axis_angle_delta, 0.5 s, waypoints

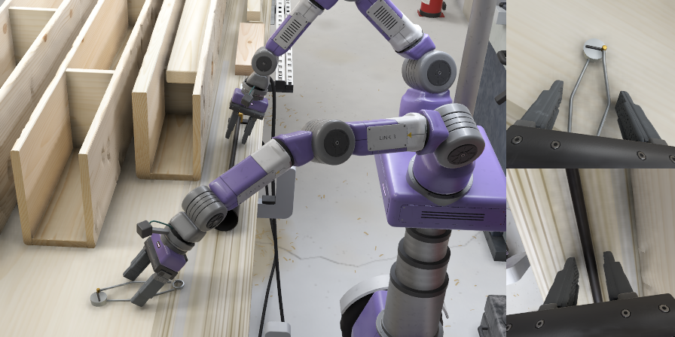R 530 -129 24, 31 17 -94, 95 -3 31, 35. L 708 501 18, 62 22 -76, 34 -94 1, 72. Camera 469 1730 1085, 1 -85 -53, -100 -3 3

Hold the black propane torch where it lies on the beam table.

right position: 0.1 0.1 0.2; gripper: 0.0
left position: 0.0 0.0 -0.4; rotation: -0.70 0.68 -0.23 0.1; gripper: 7.2
